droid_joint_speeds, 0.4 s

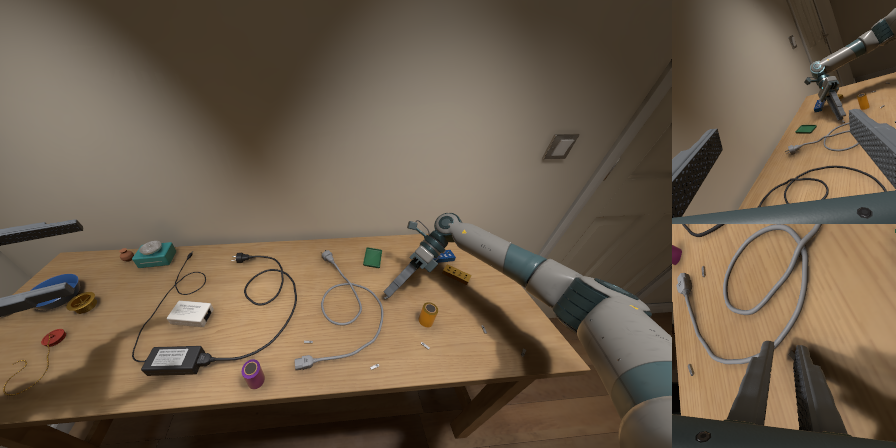R joints 55 43 -63 74 -67 84 -27, 596 -221 829, -28 68 -68, 62 -41 -67, 21. L joints 4 54 29 101 -47 81 -70, 497 426 1144, 37 -93 -7, -91 -34 -25, 128. Torso joints 713. Base. Camera 141 -8 1452, 79 -8 -61, -10 -99 0

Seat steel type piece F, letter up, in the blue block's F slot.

[-0.15, -0.17, 0.28, -0.47, 0.19, 0.32, -1.77, 0.84, 0.00, 0.00, 0.00, 0.00, 0.00, 0.00, 0.00, 0.00, 0.000, 0.000, 0.000, 0.000]
